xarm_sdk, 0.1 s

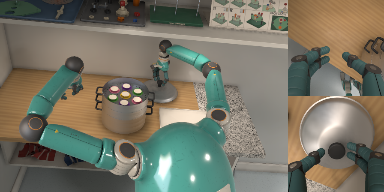R 632 -308 87, -1 0 -100, 100 7 -1, 46, tips 0 -32 145, 12 31 146, -12 31 147. L 527 280 239, 42 0 -91, -1 -100 0, 26, tips 0 22 146, 12 -21 147, -12 -21 147. Base. Camera -539 596 1097, 65 -45 -61, -50 -86 10
right.set_servo_cartesian([632.1, -308.2, 86.9, -179.5, 0.2, 94.0])
right.set_gripper_position(309)
right.move_thumb(0.0, -32.2, 145.1)
right.move_index(11.5, 30.6, 146.3)
right.move_middle(-11.5, 30.9, 146.5)
left.set_servo_cartesian([527.1, 279.7, 238.5, 179.9, -24.8, -0.3])
left.set_gripper_position(175)
left.move_thumb(0.0, 21.9, 145.6)
left.move_index(11.5, -21.1, 146.8)
left.move_middle(-11.5, -21.3, 147.1)
base.move(0.0, 0.0, 0.0)

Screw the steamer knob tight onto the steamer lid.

right.set_servo_cartesian([632.2, -308.2, 86.6, -179.4, 0.3, 94.2])
right.set_gripper_position(311)
right.move_index(11.5, 30.1, 146.2)
right.move_middle(-11.5, 30.2, 146.4)
left.set_servo_cartesian([527.1, 279.7, 238.4, 179.9, -24.8, -0.3])
left.set_gripper_position(177)
left.move_thumb(0.0, 22.0, 145.6)
left.move_index(11.5, -21.2, 146.7)
left.move_middle(-11.5, -21.6, 147.1)
base.move(-0.2, -0.1, 0.0)
